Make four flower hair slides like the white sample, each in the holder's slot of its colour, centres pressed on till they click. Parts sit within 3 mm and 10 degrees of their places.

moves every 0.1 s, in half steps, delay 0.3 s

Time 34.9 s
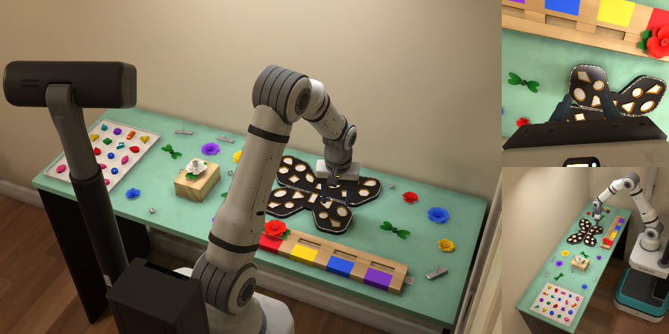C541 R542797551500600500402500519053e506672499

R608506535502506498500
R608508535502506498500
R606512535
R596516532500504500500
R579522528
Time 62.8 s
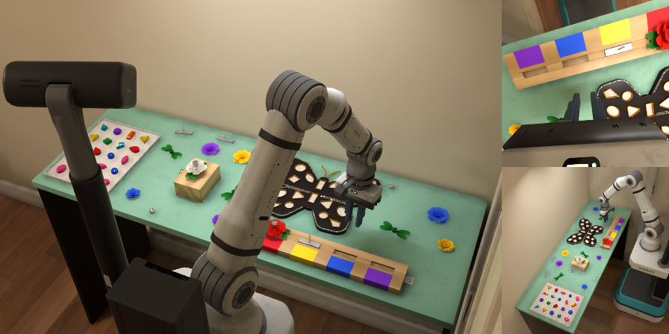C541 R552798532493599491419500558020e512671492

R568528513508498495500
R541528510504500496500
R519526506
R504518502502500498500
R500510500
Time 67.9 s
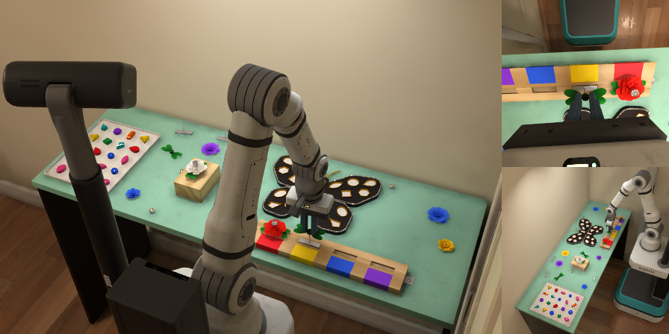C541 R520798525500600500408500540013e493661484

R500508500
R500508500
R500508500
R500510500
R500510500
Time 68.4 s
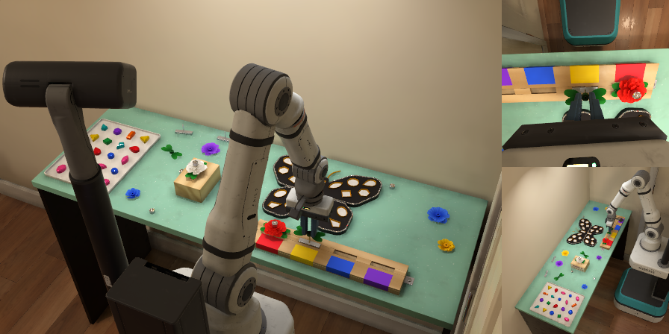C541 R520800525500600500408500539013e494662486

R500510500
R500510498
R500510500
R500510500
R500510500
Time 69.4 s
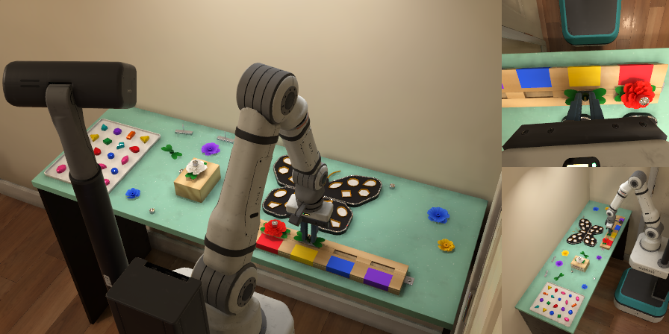C541 R520805525500600500408500539013e497664490

hold
hold
hold
hold
hold
hold
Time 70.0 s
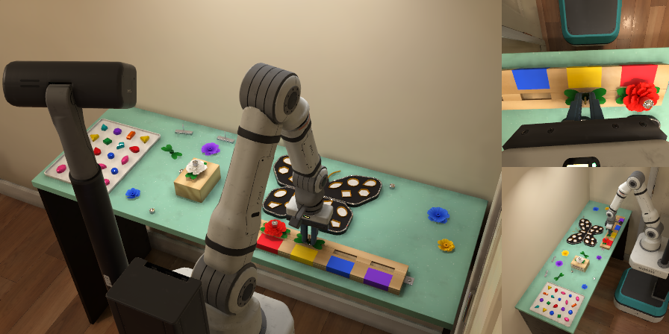C541 R520808525500600500408500539013e498665492

hold
hold
R500500500500500500510
R500500498500500500508
hold
R500500500
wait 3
R500484500
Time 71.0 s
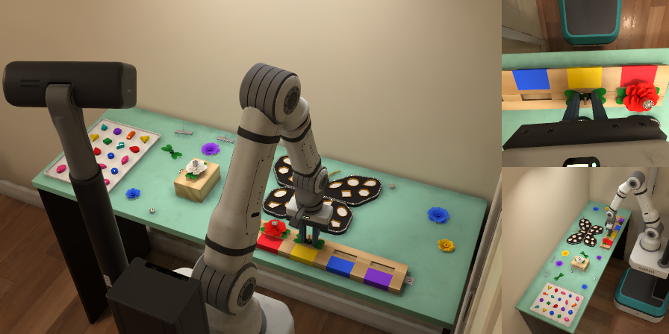C541 R520808525500600500408500539021e498665491

R498466502
R490446519
R480440542
R467458570
R457482589500502500540
R452500598500502500540
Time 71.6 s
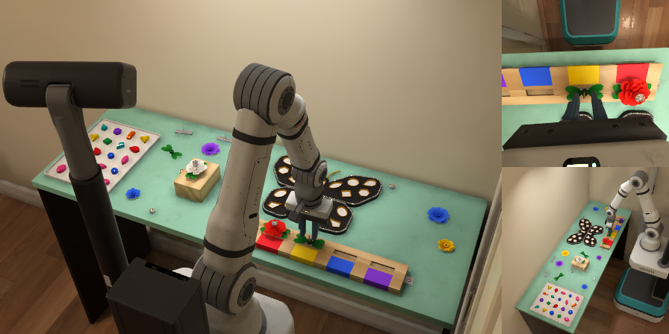C541 R519801526500600500408500540021e495662487

R452506600500502500540
R452508598500500500537
R454510597
R454508597
R452508598502502502500
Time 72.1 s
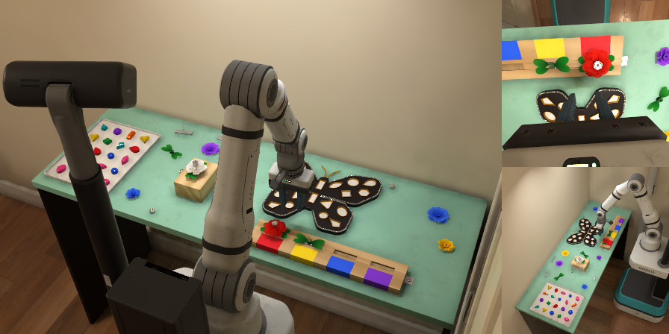C541 R508796548500600500409500541041e488664495

R452508598
R452508598500502500500
R454508597
R454508597
R454508597
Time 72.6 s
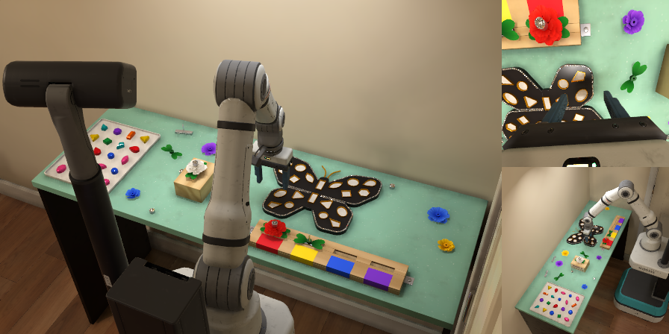C541 R497798571500600500409500541069e483673510

R452508598502502500500
R452510598
R454514595
R459518585
R467522568
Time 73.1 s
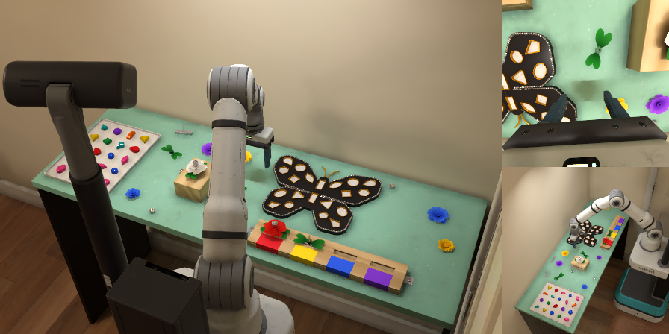C541 R483800599501600499409501542069e477686526

R480524542
R490526519
R497520506
R500512502
R500504500
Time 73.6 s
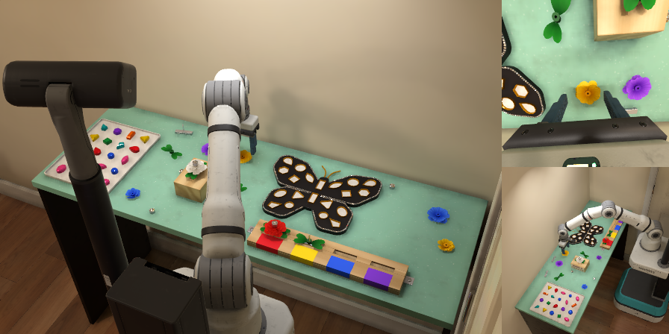C541 R473805619501600499409501542069e472702537

hold
hold
hold
hold
R502508504
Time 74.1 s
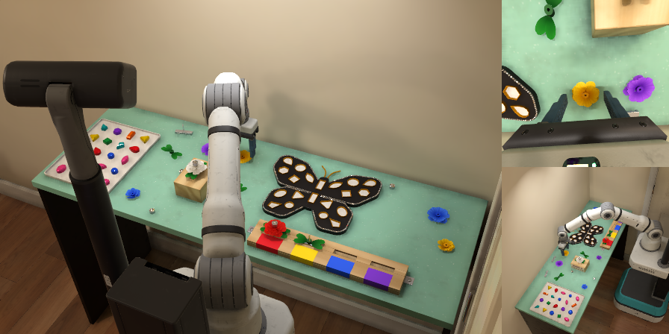C541 R472808620500600500409501542069e472705539

R505518506
R505526506500502502500
R502524502
R500516500
R500510500
hold
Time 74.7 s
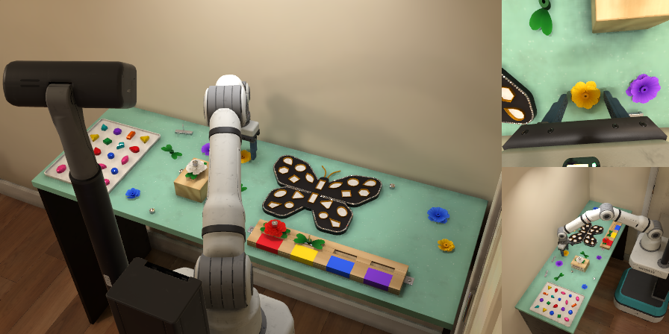C541 R473811621500600500410500543069e472707540

R500502500
R500500498500500500477
hold
hold
hold
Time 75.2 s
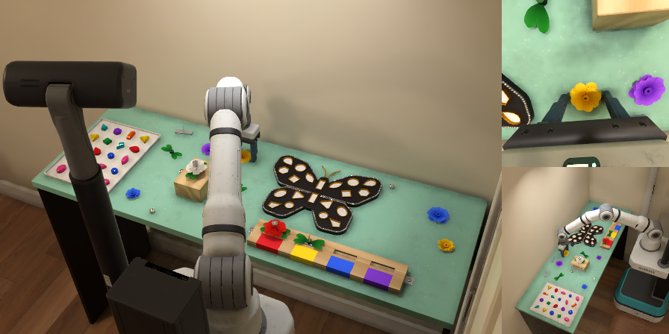C541 R473814621500600500410500543069e473709541

hold
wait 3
R502482496
R506464485
R521454455
R536456426
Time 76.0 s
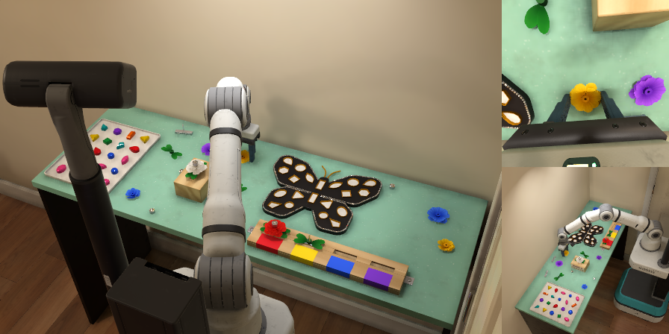C541 R473814620500600500410500543056e473708541

R544464405
R547474398
R549482396
R549484396
R547484394
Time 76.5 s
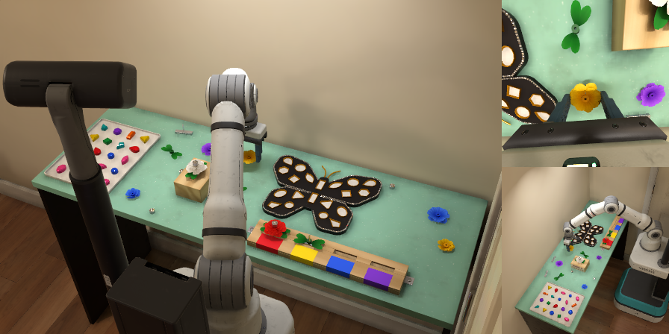C541 R479805610500600500410499543056e476693531

R547484396
R549484396
R549484396
R547484396
R547484396
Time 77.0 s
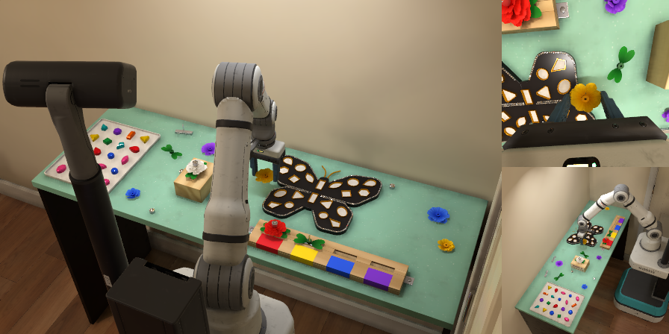C541 R491801582500600500410499543056e482676515

R549484396
R549484396
R549486396
R547488398
R544496407
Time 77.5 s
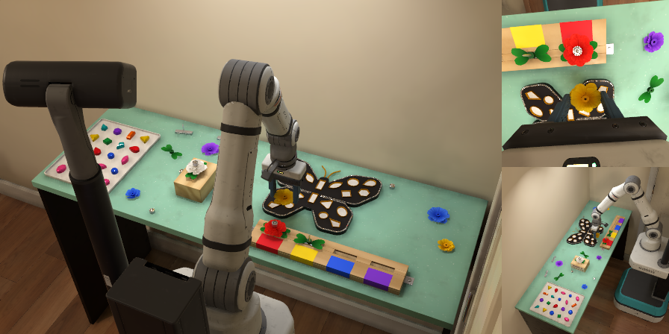C541 R505797555499600500410499543056e488665497

R540504419
R527516449
R513524474
R503522494
R502514500
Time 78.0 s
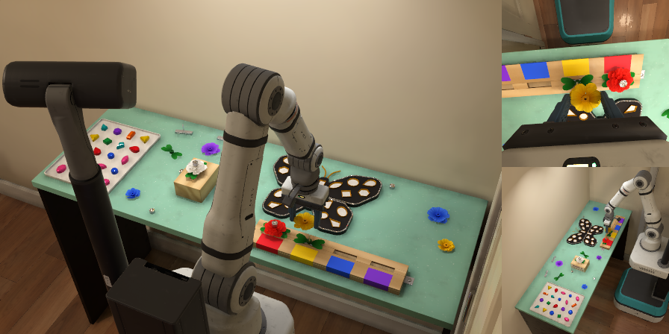C541 R518795528499600501410499544056e491660483

R500506500
R500502500500502500500
hold
hold
hold
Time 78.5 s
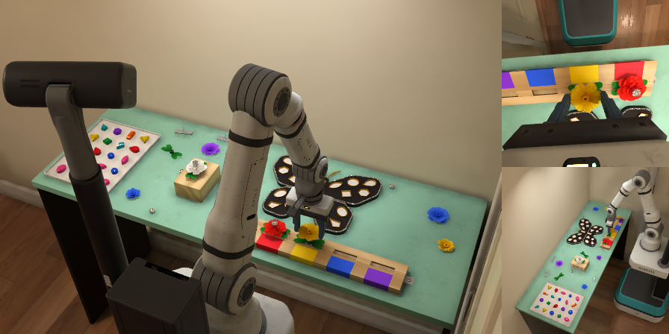C541 R520799524500600500410500543056e494661485

R500502500
R500504500
R500506500
R500506500
R500506500
R500508500
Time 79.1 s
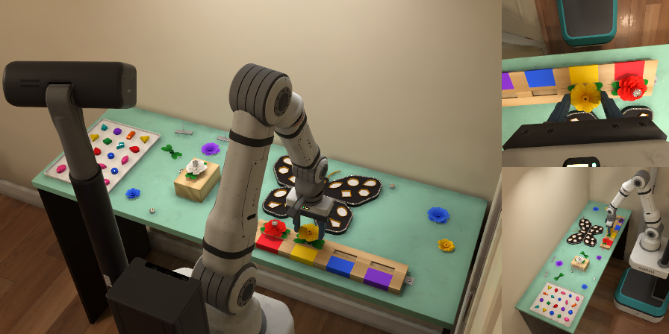C541 R520800524500600500410500544056e494661485

R500510500
R500510500
R500510500
R500510500
R500510500
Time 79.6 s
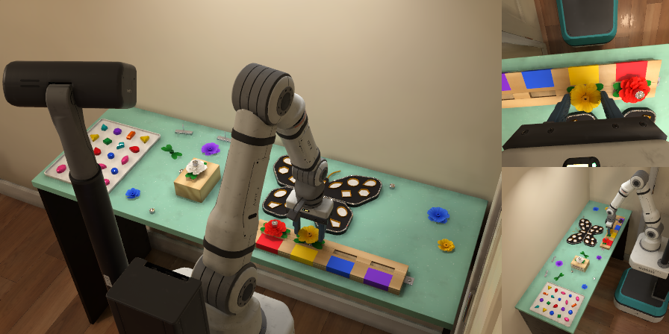C541 R520802524500600500410500544056e495662487

R500510500
R500510498
R500510498
R500508500
hold
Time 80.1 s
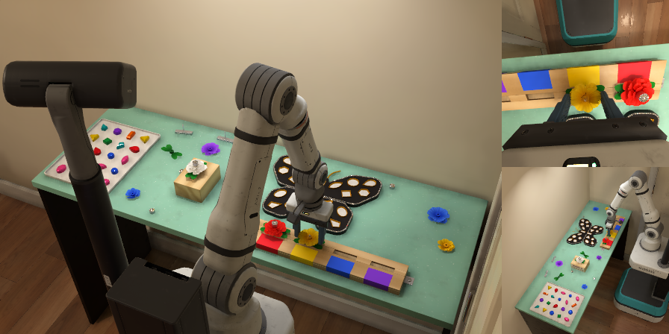C541 R520805525500600500410500544056e497664489

hold
hold
R500500500500500500510
R500500500500500500509
hold
hold
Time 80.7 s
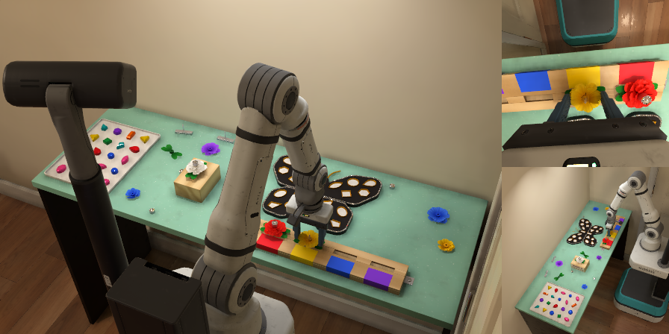C541 R520806524500600500410500544056e498664490

hold
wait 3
R500482500
R504464500
R532450499500510500500
R566450497500520500500
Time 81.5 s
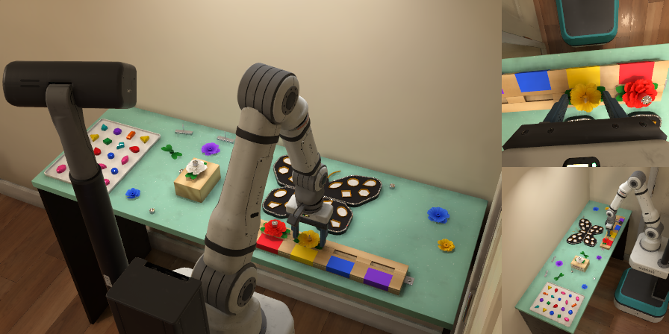C541 R520806524500600500410500544065e498664490

R594468498500526500500
R606490497500528500488
R612504496500530500500
R614508496500532498500
R614508496500532498500
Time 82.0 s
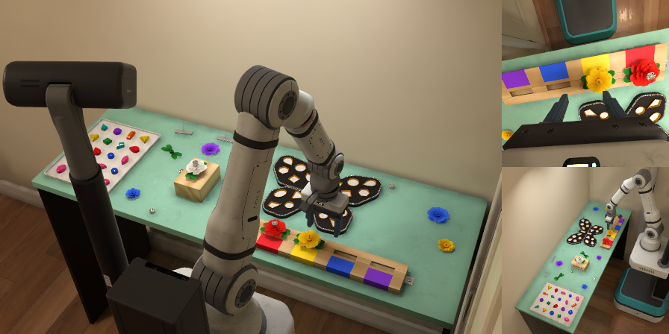C541 R532796524500600500416500554065e498661483

R614510496500534498500
R614510498500534498500
R612510498500534498500
R612508496500534500500
R614510496500534500500
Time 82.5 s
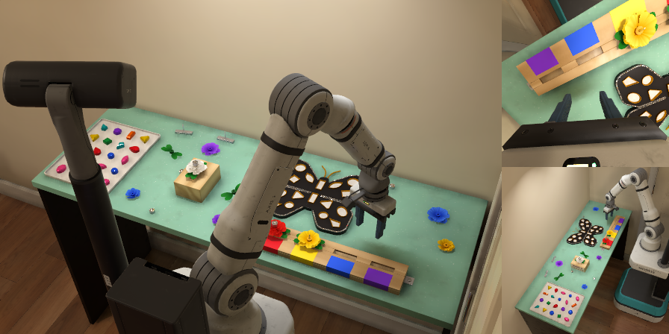C541 R561797524500600500435499576053e514669485

R614510496500530498500
R610512496500526498500
R600518497500524498500
R584524497500520498500
R554526498500512498500
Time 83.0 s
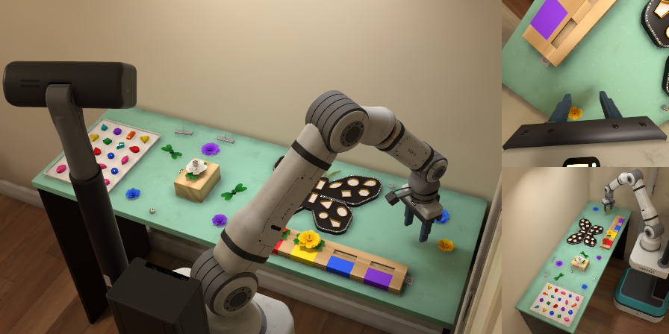C541 R591800523499600500461500592053e531681486

R526526499
R508520499500502500500
R502514500
hold
hold
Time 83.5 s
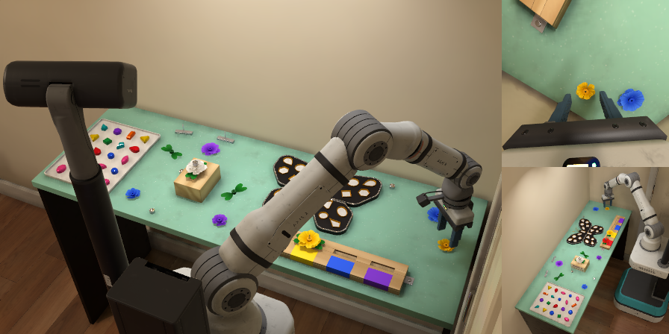C541 R610805523500600500474500597053e543693487

hold
R500500500
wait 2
R500510500
R498520502
R498526502
R500524502
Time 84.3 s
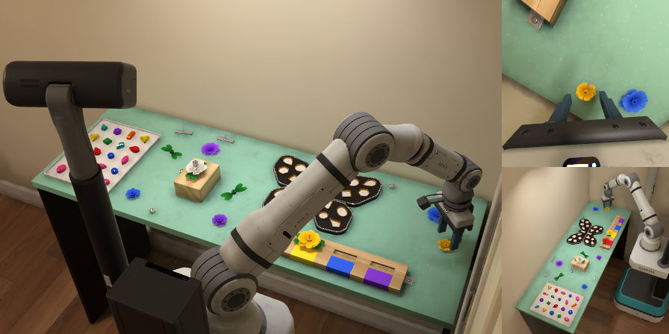C541 R610807523500600500475500597053e544695488

R500518500
R500512500
hold
hold
R500500500500500500477
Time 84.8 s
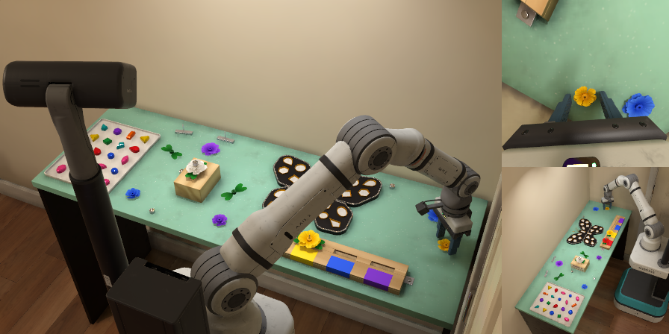C541 R610813523500600500475500597053e545698489

hold
hold
hold
hold
hold
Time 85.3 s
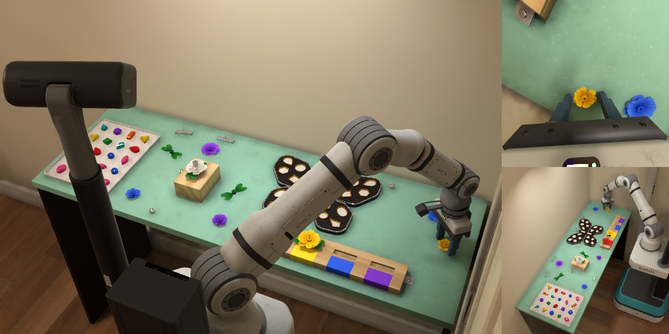C541 R610814523500600500475500597047e546698489

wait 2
R496482498
R486466500500498500500
R456454501500492500500
R424456502500486500500
R400462503500484500500
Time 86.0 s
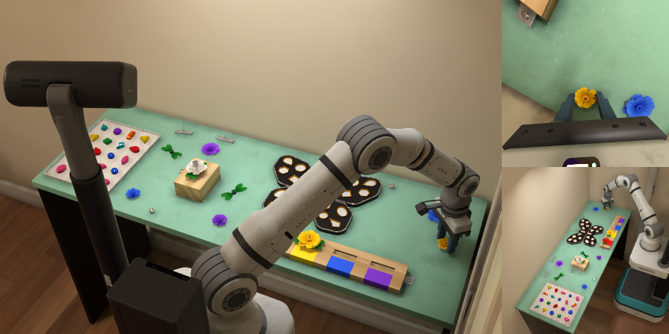C541 R609812523500600500475500597041e545697489

R392472504500484500500
R390480504500484502500
R390482502500482502500
R390482502500480502500
R390482504500480500500
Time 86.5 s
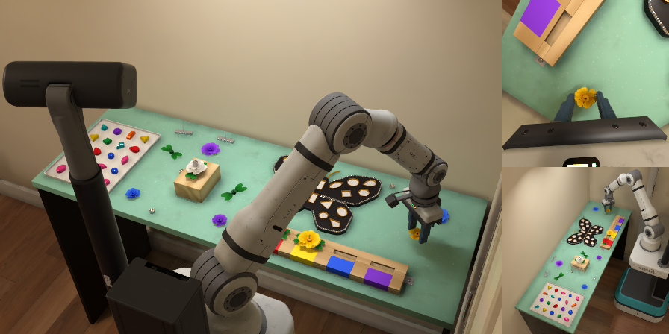C541 R590803523501600500464500593041e532682487

R390482504500480500500
R390482502498480502500
R392482502498480502500
R392484504500482502500
R390484504500484502500
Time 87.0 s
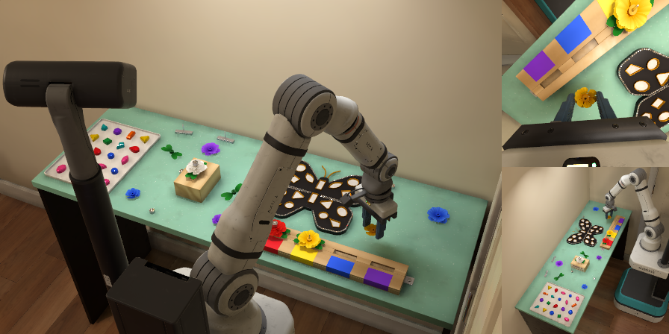C541 R558798524501600500447500585041e514669485

R392486504500484502500
R402496503500486502500
R418506503500490500500
R448516504500494500500
R476522503
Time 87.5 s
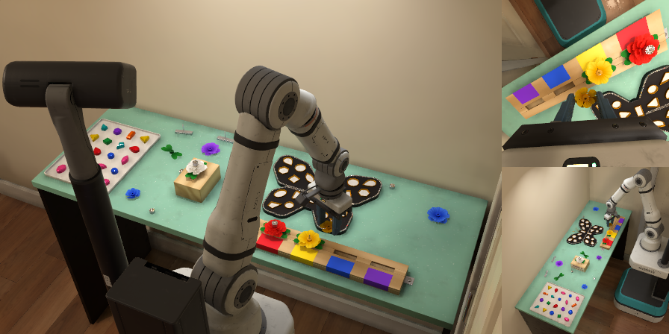C541 R530794524500600500434500575041e497661482

R494520501
R500514500
hold
hold
R500500500
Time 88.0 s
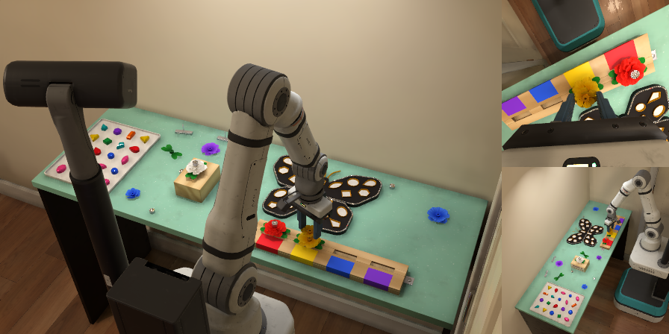C541 R520798524500600500431501573041e493661484

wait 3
R498502500
R498506500
R498506500
R500506500
R500508500
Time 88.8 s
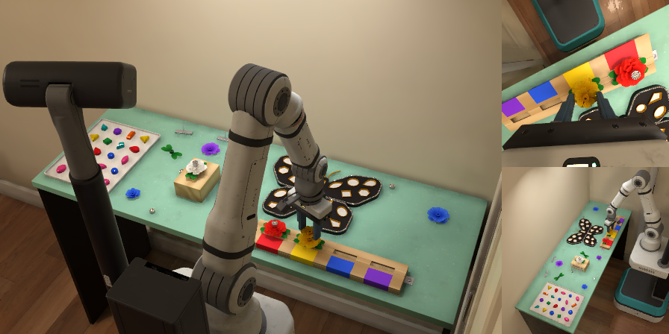C541 R520799524500600500432501573041e494661485

R500512500
R500512500
R500510500
R500510500
R500508500
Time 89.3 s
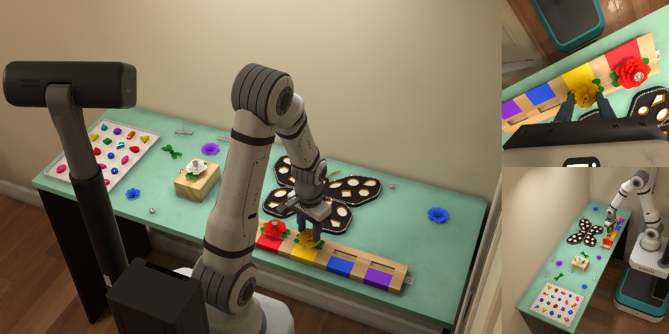C541 R520802524500600500432501573041e495662487

hold
hold
hold
R500500500500500502510
R500500500500500502508
hold
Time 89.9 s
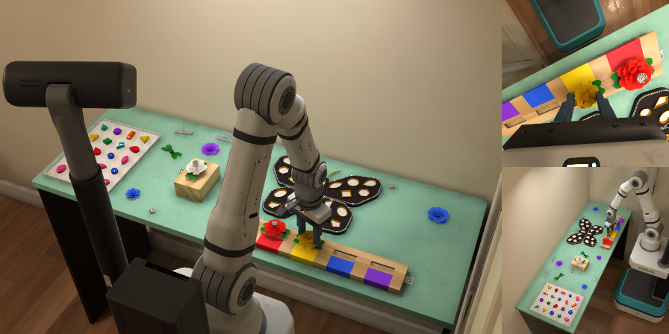C541 R520804524500600500432501573041e496663488

hold
hold
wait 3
R500484500
R504468504502498498500
R529460523502496498500
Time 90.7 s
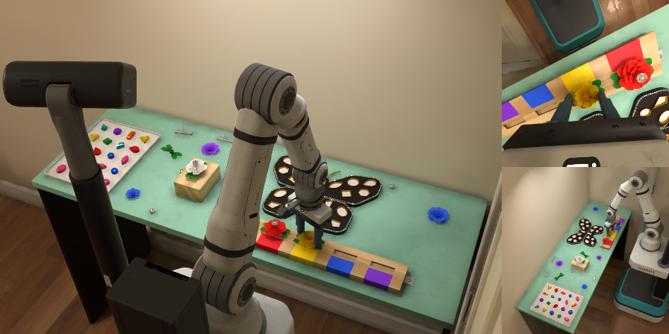C541 R520804525500600500432500573049e496663488

R555464546502494498478
R575480564
R580496570502494498500
R582506570502492498500
R584508569502492498500
